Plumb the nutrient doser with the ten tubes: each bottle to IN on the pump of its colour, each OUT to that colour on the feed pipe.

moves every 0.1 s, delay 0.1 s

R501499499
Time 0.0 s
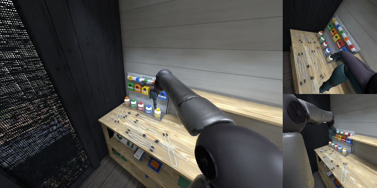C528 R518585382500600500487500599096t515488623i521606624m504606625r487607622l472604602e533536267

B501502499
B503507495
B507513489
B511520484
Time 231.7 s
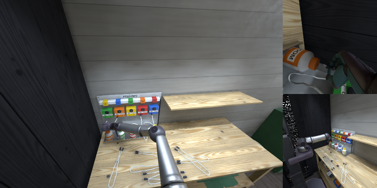C528 R411683418468553578408500462000t517537606i518558608m507545562r490543556l478542551e523621346

hold
hold
hold
Rt505528477i508469472
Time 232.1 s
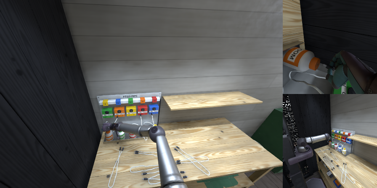C528 R411683418468553578408500462000t517537606i518558608m507545562r490543556l478542551e523621346

hold
hold
hold
hold
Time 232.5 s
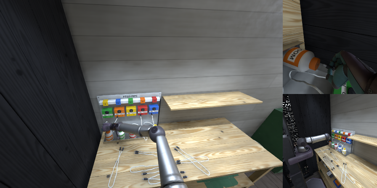C528 R411683418468553578408500462000t517537606i518559608m507545562r490543556l478542551e523621346

R502503499505500502500t505526481i507471476
R502507500511500505500t505524483i507472478
R503511501515500507500t504522484i506473480
R503511502516500507500t504521485i506474481
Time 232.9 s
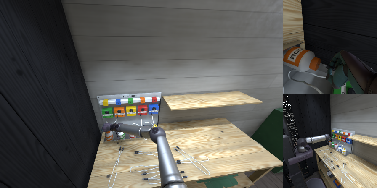C528 R411684418467549581408500462000t517537606i518558608m507545562r490543556l478542551e525625346

R503509502511501505500t504521486i506475482
R503507501
R502505500503500502500t503521487i505476483
R502504499t503521487
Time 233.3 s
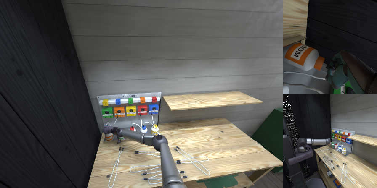C528 R411687419465535587407500462000t518536606i518558608m507545562r490543556l478542551e529641344

R502502498
R502502498500500501500
R503502497499500502500
R503502497
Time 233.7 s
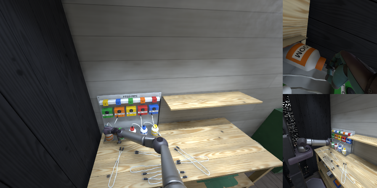C528 R412688419464534587408499462000t518536606i519557608m507545562r490543556l478542551e530645344

R504503496499500502500
R504503496499500503500
R503504497498500503500
R503504499498500504500
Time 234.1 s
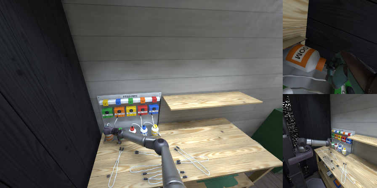C528 R412689418463534587407496462001t518536606i519557609m507545562r490543556l478542551e531648343

R502505500
R502506499
hold
hold
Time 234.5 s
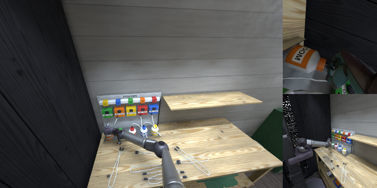C528 R412689419462533586408492463001t517536606i518557609m507545562r490543556l478542551e531653342

R502504499t503520488i505477483
hold
hold
R501505498501500496500t505525482i507473477
R500506498503500493500t505527481i507472476
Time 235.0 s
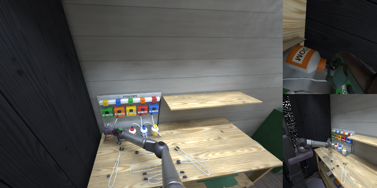C528 R412689419462534586408492463001t517536606i518557609m507545562r490543556l478542551e531653341

R500506498503499493500
R500505498502499494500i507472475
R500502497502499492500
R499499497504500489500t504521487i505477483
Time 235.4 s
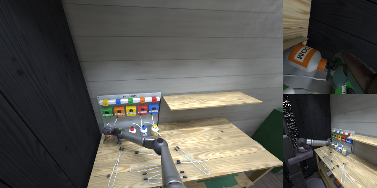C528 R411690419464533587408499462000t517536606i518558609m507545562r490543556l478542551e530647343

R500498498504500490500t501508496i502491495
Rt500499500i500501500
Rt499497500i499503500
Rt499496501i499503500
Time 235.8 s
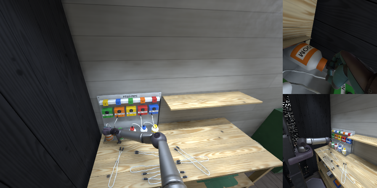C528 R411689418467534588408510462002t517535607i518559609m507545562r490543556l478542551e527635346

hold
Rt500498500i500501500
Rt500501499
R501498499499500500500t501501499i500501499m500499505r500500503l500498504
R501494500495501501500m500498507r500499504l500499503
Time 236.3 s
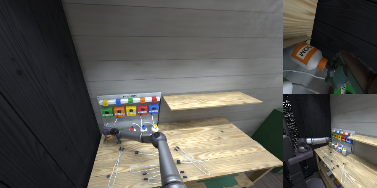C528 R412690418467534588408510462007t516532607i518562609m507545562r490543556l478542551e527634345

R501491501491502502500t501500500m500499508r500498507l501498506
R501488501488502503500m500499507r500499504l500500503
R502488501487502503500r500501504l500500503
R502490501490502503500m500500502r500500502l500500502
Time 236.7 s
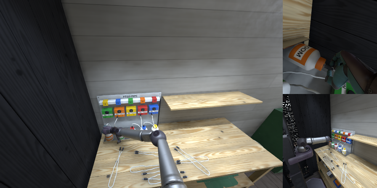C528 R411688418468540586407505463006t517532606i518562608m507544571r490541562l479540556e526630346

Rm500500502r500500502
R501498500
Rr500499501l500500501
Rr500499501
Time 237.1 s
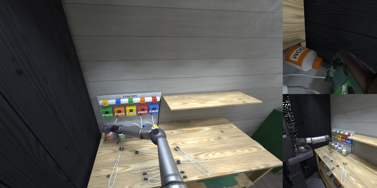C528 R412686419468547582407500464005t517532606i518562608m507543574r490541564l478540558e525627346

Rt500505500i501495500r500499502l501499501
hold
Rt500504500i501495500
Ri500495500
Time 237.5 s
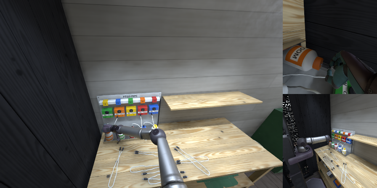C528 R412686419468547582407500464001t517535606i518559608m507543574r490540566l479539559e525627346

Ri500499500
Rt501501497i501495497m500500499r500500499
Rt502512492i503487491m500500497r500500497l500501498
Rt503520485i505480484l500500497
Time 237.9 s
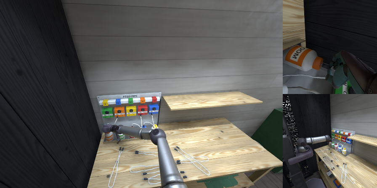C528 R412686419468547582407500464000t517536607i519557608m507543574r490540566l479539560e525627346

Rt503524483i505477482m500500497r500500497l501500497
Rt504525482i506477481m500500497r500500497l501500497
Rt504525482i506477482m500500497r500500497
Ri506477482m500500497r500500497l500500498
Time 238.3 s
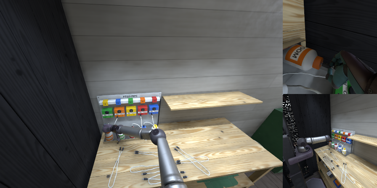C528 R412686419468547583407500464000t518539604i519553606m507543571r490540563l479539556e525627346

Rt504525482i506476481m500500497r500500497l500500498
R501499497t504525481m500500497l500500498
Ri506475480m500500497r500501497l500501498
hold
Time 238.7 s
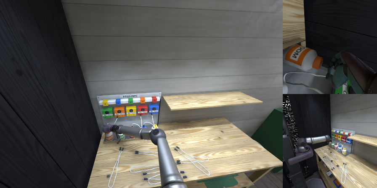C528 R412686419468547583407500464000t518539605i519554607m507544567r491540559l479539554e525627346

R501501498m500500497l500501499
R501503498t504525481m500501498r499501499l500501499
R501505499
R502508499m500501499r499501499l500501499
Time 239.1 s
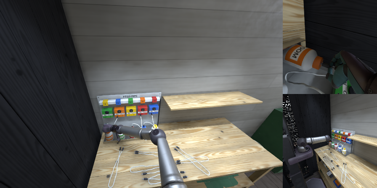C528 R412686419468547583407500464000t518540604i519554607m507544564r490541557l479541552e525628346

R502511500r500501499
R503514500
R503516499t504524482r500502499
R503518498500499499500i506475481
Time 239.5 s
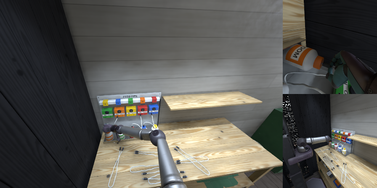C528 R412687421468546583406499465000t518541603i519554606m507545563r490542556l478542551e524630347

R503520498
R503523497
R503521498
R503520496
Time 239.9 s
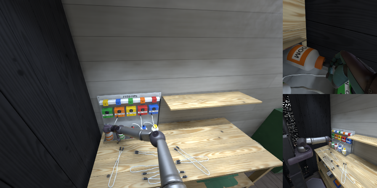C528 R412688422468547583406499465000t518542603i519555605m507545563r490543556l478542551e524632347

Rt504522484i506474482
hold
hold
R501508498i506474483
R499498499t503520486i505476484
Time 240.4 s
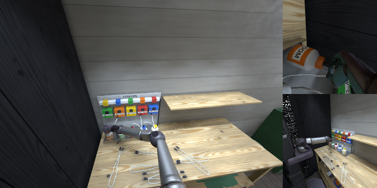C528 R411688422468547583406499465000t518542603i519555605m507545563r490543556l478542551e523632347

R499496499t502513492i504483491m500499502r500499502l500499501
R499496499t500499500i500499499m499499506r500498505l501499503
Rt499488504i499510502m499499510r500496507l501498507
Rt499486504i498513502r500498508l500499505
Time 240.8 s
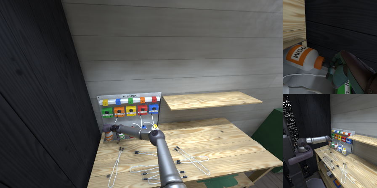C528 R411687420468548582407500464000t518539604i519555606m506544566r490542559l478541553e523629346

Rt499486504i498513502m500500506
Rt499494500i499506500m500500504l500500502
Rt500499499i500501500m500501504r500500502
R501499498t499495499i499505500m500501504r500500501
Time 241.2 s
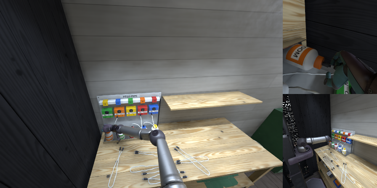C528 R411687420468547582407500464015t517526607i517568608m506543573r490540565l478540558e524629346

R503497494l500500501
R505494487
R508490478
R512484472m500500499
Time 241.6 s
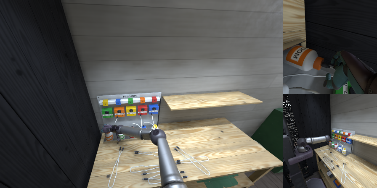C528 R412686418468547582407500464022t516521607i516573608m506544576r490540566l478539559e525628346

R515474467m500500498
R515467466499501500500t501505500i501495500
R512472467494503501500
R509482470488507502500i501495500
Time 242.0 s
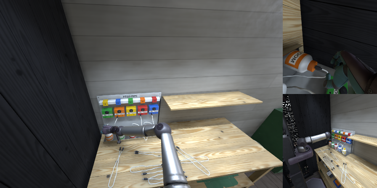C528 R416678407468547582407500464020t517523607i517571608m506544575r490540566l478539559e531614346

R506491477484510503500i500497500
R504495483481512503500
R504497487480513503500t500501500
R503498489480514504500t500502498i501495498m500500499r500500499l501500500
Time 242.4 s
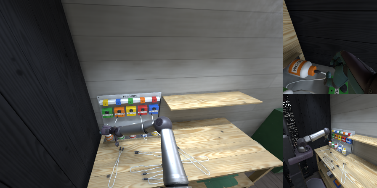C528 R418675400475561575403491476014t517526607i517567608m506544575r490540566l478539559e529599343

R504499490481515504500t500501500i500499500r500501500l501500501
R504500490481515504500r500501500
R505500491481516504500m500500501r500500501
R505501491481516504500i500501500
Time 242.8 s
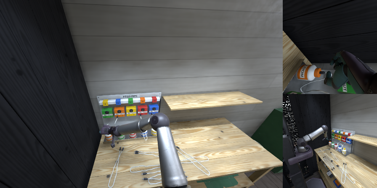C528 R420676396485577561402482498013t517527607i517566608m506544574r490541566l479540560e521588338

R505502491482517505500r500499500
R505503492482517505500
R506504493483517505500e482486488
R506504493483517505500e481487487
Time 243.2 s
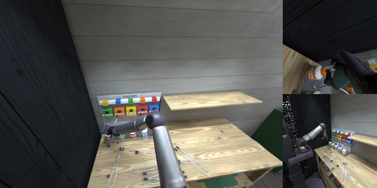C528 R421678393490587548404479519013t517527607i517566608m506544575r490540566l479539560e517583335

R507505493484518505500e480487487
R507505494484518504500e478487485
R507506494484518504500e476488485
R506506494485518505500e473489483
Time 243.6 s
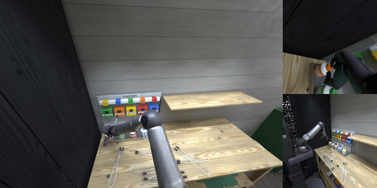C528 R423680391494595532411480542013t517527607i517566608m506544575r490540566l479539560e511578331

R507507495485519505500e471490481
R507508495486520505500e467491479
R507508495486520505500
R507508495487520505500
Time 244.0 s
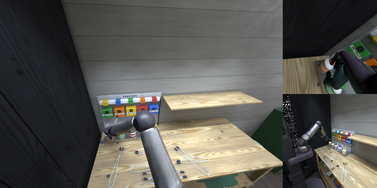C528 R425683389493598516424484563013t517527607i517566608m506544575r490540566l479539560e502575325

R508508496487521505500
R508508496488521505500e447503462
R507508496488521505500e447507461
R507508496489521505500e453512465
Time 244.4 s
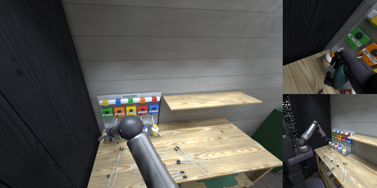C528 R427686387490599503442492581013t517527607i517566608m506544575r490540566l479539560e488573316

R508508497489522505500
R509509497490522505500
R509509497490522505500
R508510497491522505500
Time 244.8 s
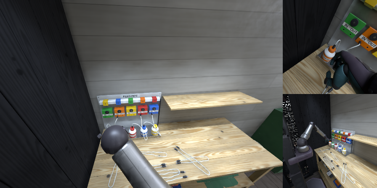C528 R429689386483598494465500594013t517527607i517566608m506544575r490540566l479539560e474577306

R508510497491523505500
R508510497491523505500
R508510497492523505500
R508510497492523505500
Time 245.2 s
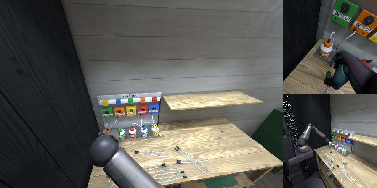C528 R431692385475596488490509599013t517527607i517566608m506544575r490540566l479539560e466583299

R507510496493524504500
R507510496494524504500
R506511496494524504500
R507510497495522505500e483525483
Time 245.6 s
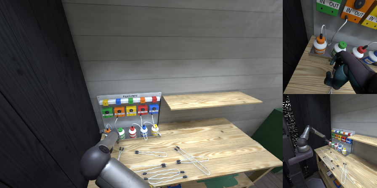C528 R432696384467594489516517597013t517527607i517566608m506544575r490540566l479539560e459590293

R505507498496516503500e488519488
R503503499498509502500e493512493
R502500499
hold
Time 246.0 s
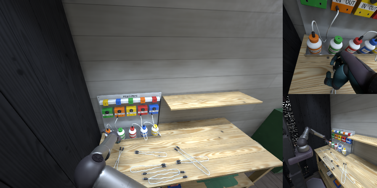C528 R433699384462592491532522592013t517527607i517566608m506544575r490540566l479539560e455596289

hold
R501499499
R502501499500504501500
R504505498498512502500
R505508497497518503500
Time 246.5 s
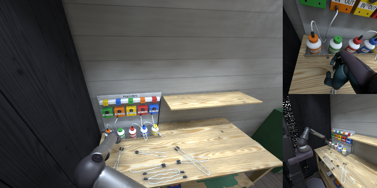C528 R433699384461592491533523592013t517527607i517566608m506544575r490540566l479539560e455597288

R505510496497522504500
R506510496497524504500
R506511496498525504500
R506511496498525504500
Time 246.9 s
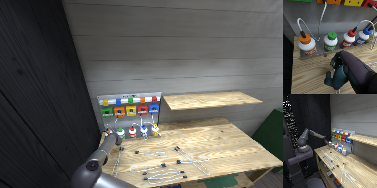C528 R435702383456590498552527581013t517527607i517566608m506544575r490540566l479539560e451603284

R505511496498524504500
R505510497499524504500e493528488
R505511497500525503500
R505511496500525503500
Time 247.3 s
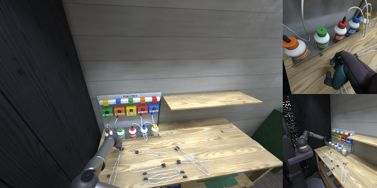C528 R436706383453588509572532562013t517527607i517566608m506544575r490540566l479539560e449611280

R505511496501525503500
R504511496501525503500
R504511497502525503500
R503511497502524503500
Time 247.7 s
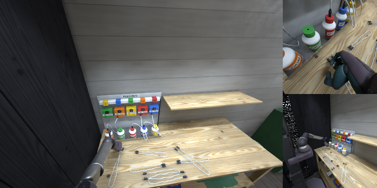C528 R437710382455586523585534539013t517527607i517566608m506544575r490540566l479539560e447620277

R503511497503524503500
R503514496503523503500e501527496
R503519497503522502500
R503519497503517501500
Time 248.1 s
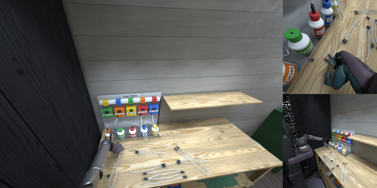C528 R438714382461584537592536515013t517527607i517566608m506544575r490540566l479539560e447628275

R502513498502510501500
hold
hold
hold
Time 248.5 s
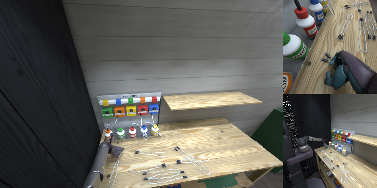C528 R439719382466583545593537502013t517527607i517566608m506544575r490540566l479539560e448635275

hold
R501499500e500496503
Re500487506
Re500479510
Re500477513
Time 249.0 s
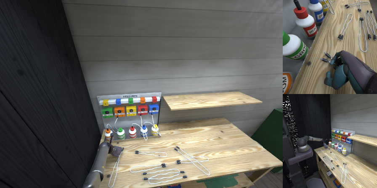C528 R439719382466583545593537502013t517527607i517566608m506544575r490540566l479539560e448634276

R501503501e502480514
R500515506500501500500
R500525509
R501527508
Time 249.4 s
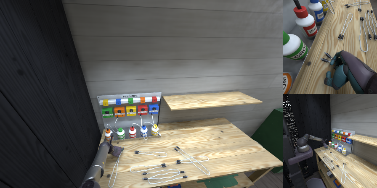C528 R439721383466583545593537502013t517527607i517566608m506544575r490540566l479539560e448627280

R504519504
R512510500
R522504499
R529502499
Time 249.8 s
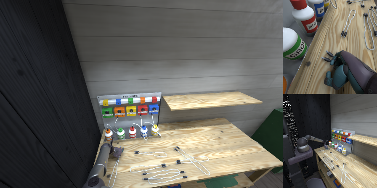C528 R440728385466583545593537502012t517527607i518566607m506544575r490540566l479539560e450632284

R529498500i499502501r500501500
R521491500
R511486499500500498500i499503502
R501486498502500492500i499503501
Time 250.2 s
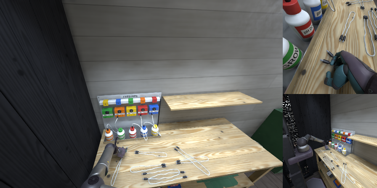C528 R448728385466583545593537501012t517527607i517566607m506544575r490540566l479539560e449629285

R496489496504501485500i500501500
R493493495505501481500i500499499
R494495496506501479500
R493496496506501478500
